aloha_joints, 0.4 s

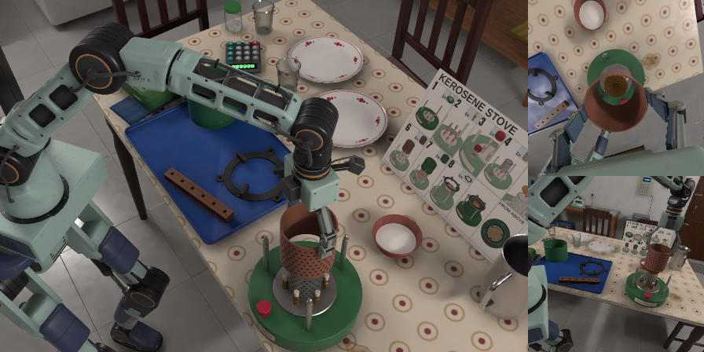R joints -16 41 -12 66 8 74 -44, 629 100 1054, 1 0 -100, 75 -66 0, 112. Torso joints 369. Base. Camera 803 -515 1958, -26 60 -76, 93 38 -2
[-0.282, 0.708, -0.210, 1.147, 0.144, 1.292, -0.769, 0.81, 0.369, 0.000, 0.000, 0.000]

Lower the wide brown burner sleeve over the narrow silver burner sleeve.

[-0.280, 0.754, -0.195, 1.232, 0.148, 1.160, -0.774, 0.74, 0.369, 0.000, 0.000, 0.000]
